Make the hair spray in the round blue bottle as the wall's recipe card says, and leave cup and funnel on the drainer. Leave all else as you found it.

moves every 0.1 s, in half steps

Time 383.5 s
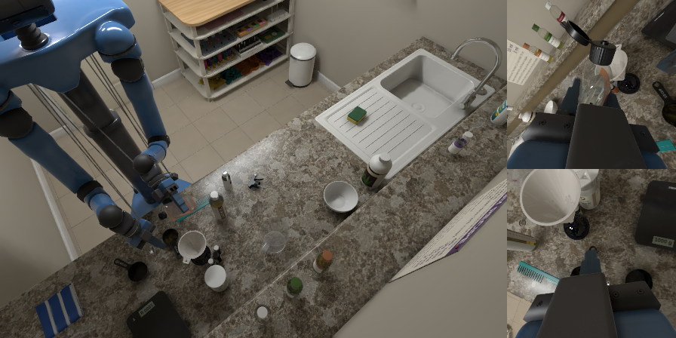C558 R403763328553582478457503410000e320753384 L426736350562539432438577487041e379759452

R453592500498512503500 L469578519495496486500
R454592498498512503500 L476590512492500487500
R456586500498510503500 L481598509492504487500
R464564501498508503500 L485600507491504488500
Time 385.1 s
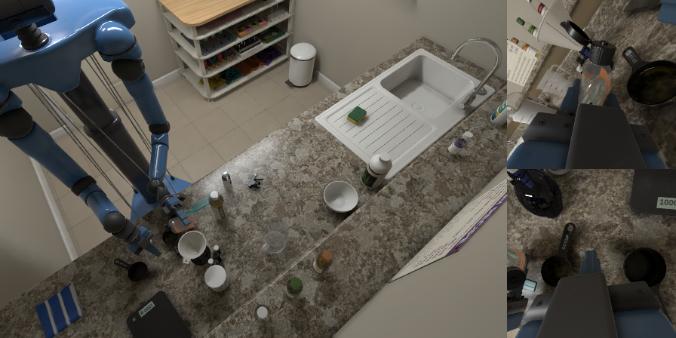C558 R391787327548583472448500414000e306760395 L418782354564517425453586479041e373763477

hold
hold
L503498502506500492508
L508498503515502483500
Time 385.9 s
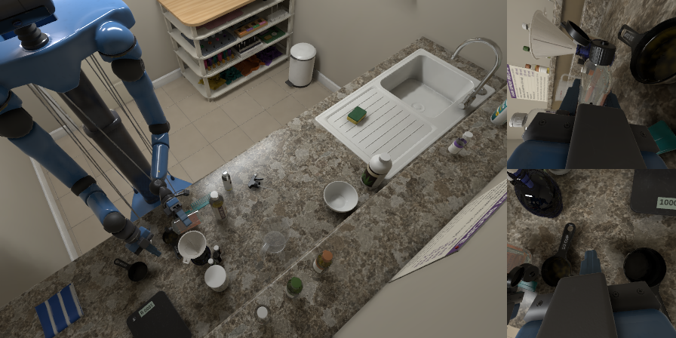C558 R391787327548583471448500414000e306760395 L421783355565517426482598507042e373763477

L505494496535510459500
L502488494535510459500
L499478492536510457500
L496468489537508460500
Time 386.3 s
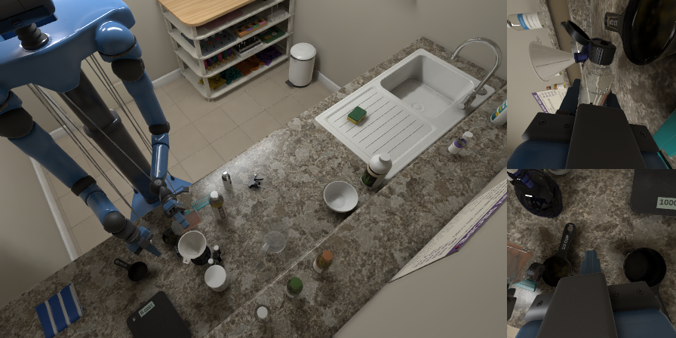C558 R391787327548583471448500414000e306760395 L422779353565517426515593535042e374763476

L492464484537508460500
L489464482536510457500
L486466482535510459500
L486470482534510461500
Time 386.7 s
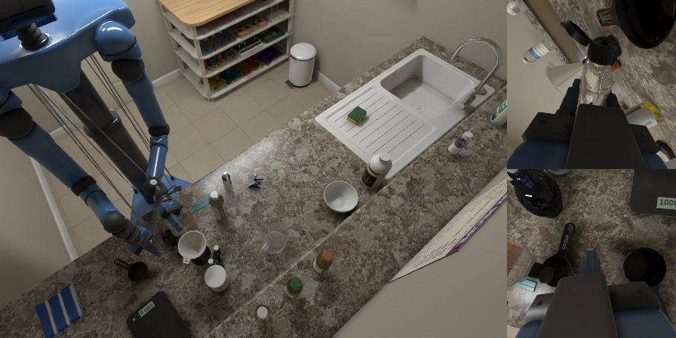C558 R391787327548583471448500414000e306760395 L419772349565517426544571556042e374763473

L486478485528508469500
L490486490517506480500
L495490494507502490500
L498496499502500497500
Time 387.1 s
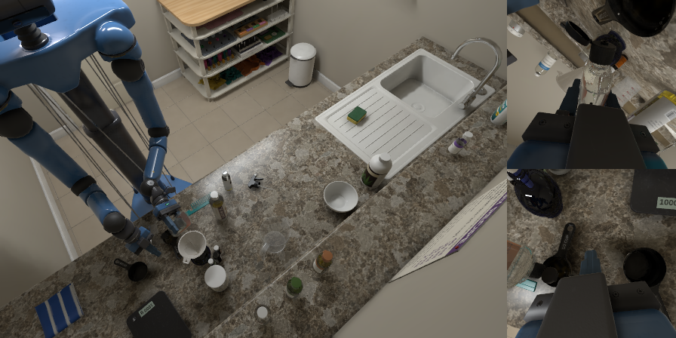C558 R391787327548583471448500414000e306760395 L418769347565517426554557561042e374763470

hold
hold
hold
hold
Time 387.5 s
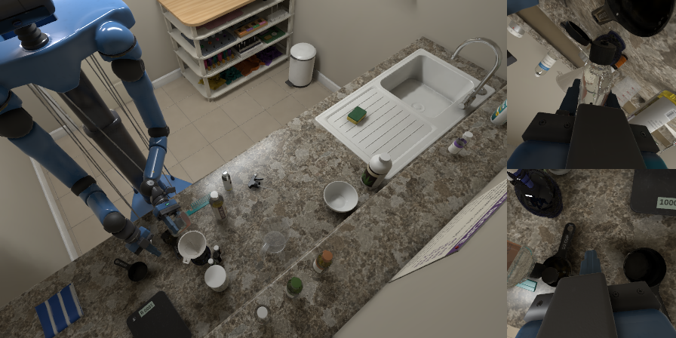C558 R391787327548583471448500414000e306760395 L418769347565517426554557562042e374763470

L500498500500500500506
hold
hold
hold
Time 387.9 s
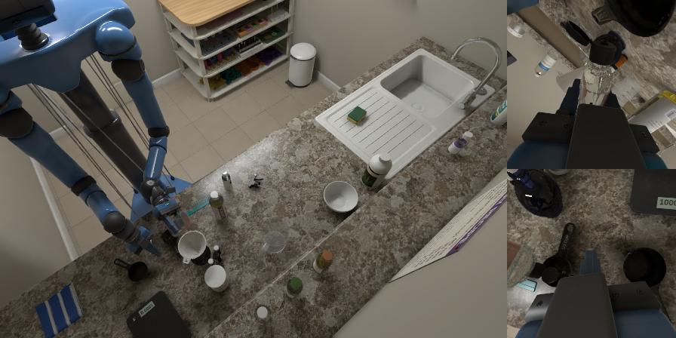C558 R391787327548583472448500414000e306760395 L418769347565517426554557562042e374763470

hold
hold
hold
hold
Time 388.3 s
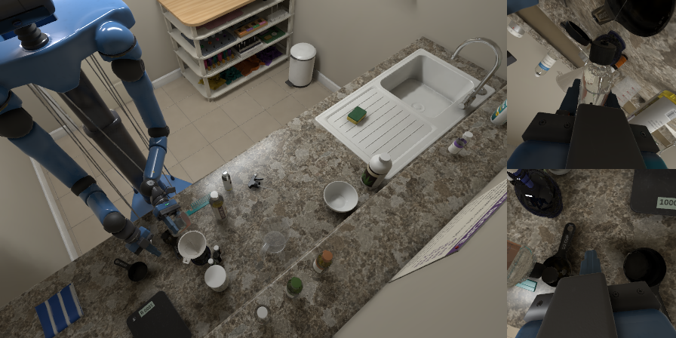C558 R391787327548583471448500414000e306760395 L418769347565517426554557562042e374763470

hold
hold
hold
hold
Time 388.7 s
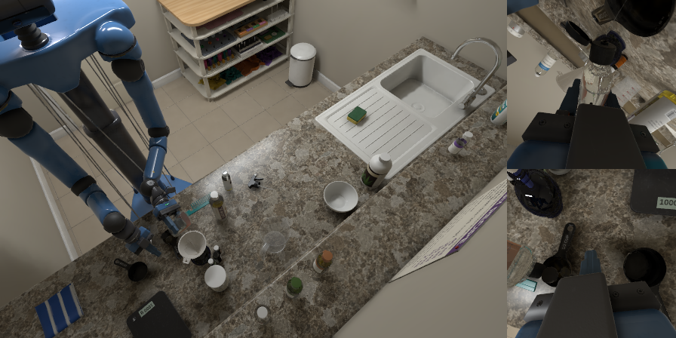C558 R391787327548583472448500414000e306760395 L418769347565517426554557562042e374763470

hold
hold
hold
hold
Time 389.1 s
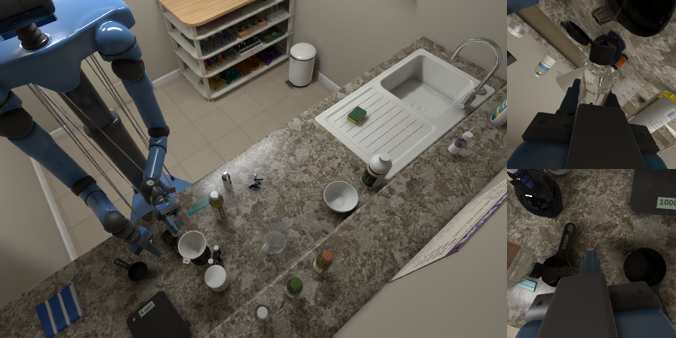C558 R391787327548583471448500414000e306760395 L418769347565517426554557562042e374763470

hold
hold
hold
hold
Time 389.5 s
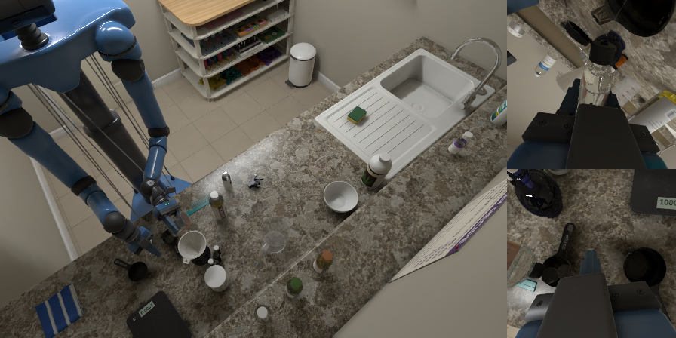C558 R391787327548583471448500414000e306760395 L418769347565517426554557562042e374763470

hold
hold
hold
hold
